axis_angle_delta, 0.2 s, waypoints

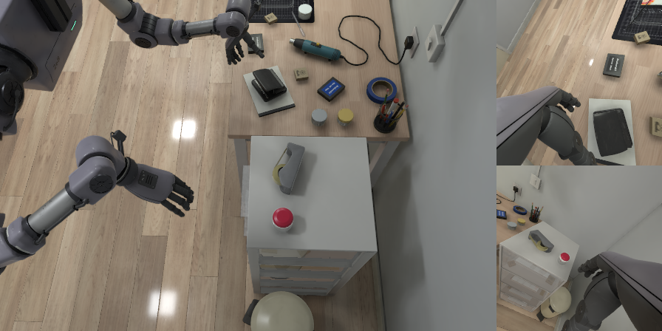R 388 -303 411, 0 0 -100, 100 0 0, 96, tips 15 -12 123, 26 105 124, 5 106 125, -16 106 122, -40 102 103. L 488 341 187, 52 -24 -82, 74 -35 57, 96, tips 15 12 123, 26 -105 124, 5 -106 125, -16 -106 121, -40 -102 103. Base. Camera 684 -644 1353, -10 42 -90, 99 16 -4

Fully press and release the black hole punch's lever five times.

done
